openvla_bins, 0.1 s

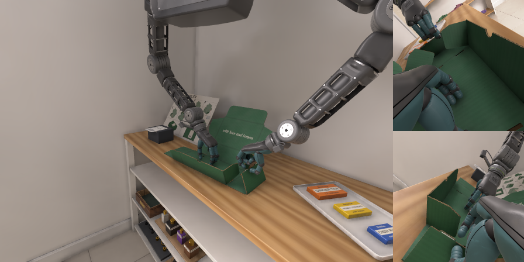R 189 148 728, -14 92 37, -70 -35 61, 9, tips 17 28 107, 18 60 109, 6 44 74, -10 40 66. L 47 133 910, -3 96 29, -72 -22 66, 54, tips 15 -12 124, 24 -82 125, 6 -79 125, -10 -41 62. Base. Camera 1185, 3 -96 -29

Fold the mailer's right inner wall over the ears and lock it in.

134 132 125 126 129 124 27 128 128 128 128 126 127 128 128 128 128 128 128 128 128 128 128 128 128 102 128 128 128 128 128 128 128 128 128 128 128 128 128 128 128
